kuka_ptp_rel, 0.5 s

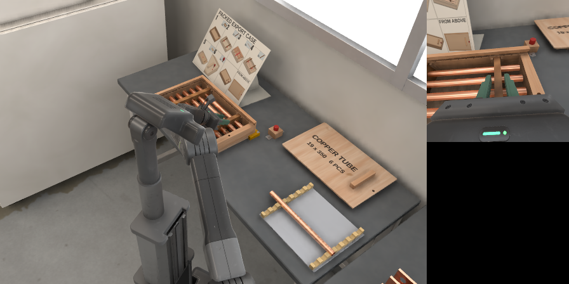R joints -133 71 46 -66 59 -76, -326 713 70, 37 75 -54, 90 -44 0, 28. Torso joints 428. Base. Camera 215 -467 1225, -32 64 -70, 88 47 3

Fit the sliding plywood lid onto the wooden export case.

PTP_REL {A1 5.71, A2 -10.34, A3 16.40, A4 -4.84, A5 -6.93, A6 4.11}
GRIP(40.5)
